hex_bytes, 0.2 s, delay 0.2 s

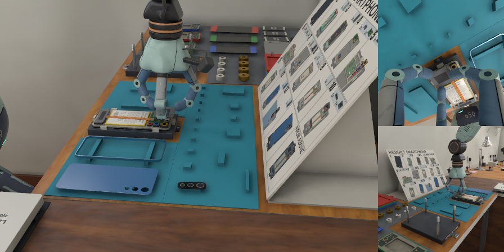R -47 369 742, -3 100 -4, -91 -4 -40, 37, tips 0 -26 132, 22 13 132, -24 15 133. Base. Camera 399, 0 47 88, 100 0 0

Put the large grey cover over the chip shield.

8017FE820800800800C43800800800800800800800800800800800800
